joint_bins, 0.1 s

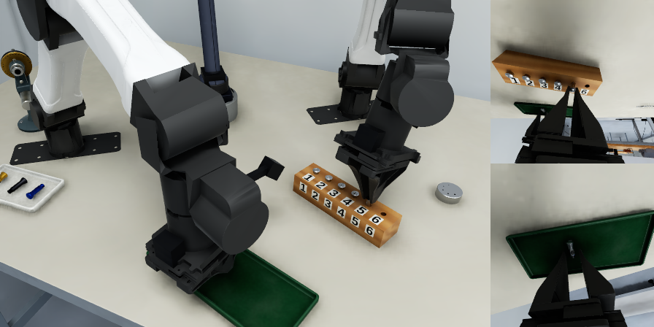R joints 27 38 76 66 90 79, 418 -67 24, 0 1 -100, 78 62 1, 24. L joints 21 9 109 46 77 -40, 376 170 57, 17 -30 -94, 88 47 1, 10. Camera 787 -128 477, -77 19 -61, 24 97 1

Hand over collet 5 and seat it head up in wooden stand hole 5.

128 128 129 127 128 128 80 128 128 129 126 128 128 1
